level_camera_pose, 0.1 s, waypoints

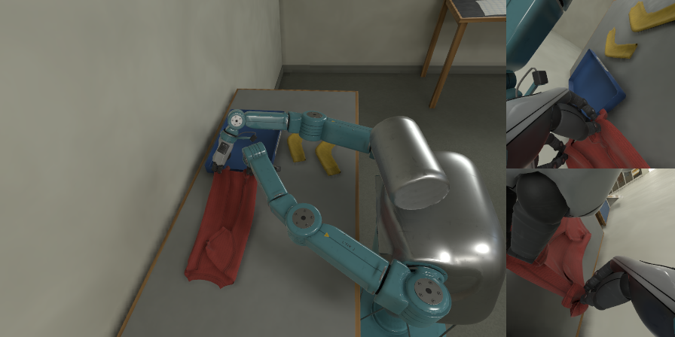R -236 834 814, -34 93 16, -42 0 -91, 0, tips 15 40 125, 21 54 126, 4 47 125. L -108 835 786, -28 96 1, -2 0 -100, 0, tips 18 -44 124, 23 -59 124, 5 -46 125. Base. Camera 962, -9 72 69, 99 12 0
R441709453466593516458500409000t500500500i500500500m500500500 L473709447472596501498500400000t500500500i500500500m500500500 B500500500

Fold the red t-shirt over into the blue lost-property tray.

R441709454466593516458500409000t505536481i498477489m501489493 L473709447472596500498500400000t502468482i497516493m500510494 B501469500
